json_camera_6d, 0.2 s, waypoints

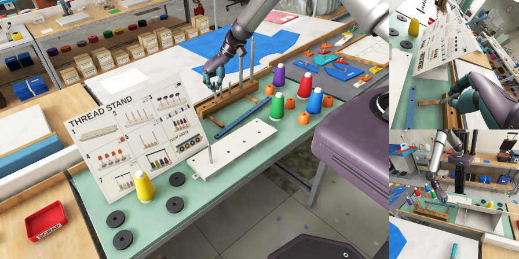R 80 -167 991, 11 76 64, -99 14 0, 1, tips 15 38 124, 24 54 126, 6 53 125, -10 42 58, -22 41 53. Base. Camera 690, -11 -76 -64
{"arm": {"position": [0.080, -0.167, 0.991], "rotation": [0.089, 0.638, -0.765, -0.990, 0.143, 0.004], "gripper": 0.001, "thumb": [0.015, 0.038, 0.124], "index": [0.024, 0.054, 0.126], "middle": [0.006, 0.053, 0.125], "ring": [-0.010, 0.042, 0.058], "little": [-0.022, 0.041, 0.053]}, "base": [0.000, 0.000, 0.000]}

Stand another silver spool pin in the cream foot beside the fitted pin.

{"arm": {"position": [0.095, -0.092, 0.901], "rotation": [0.087, 0.640, -0.764, -0.990, 0.144, 0.008], "gripper": 0.000, "thumb": [0.015, 0.045, 0.122], "index": [0.024, 0.052, 0.125], "middle": [0.006, 0.050, 0.124], "ring": [-0.010, 0.042, 0.058], "little": [-0.022, 0.041, 0.053]}, "base": [0.000, 0.001, 0.000]}
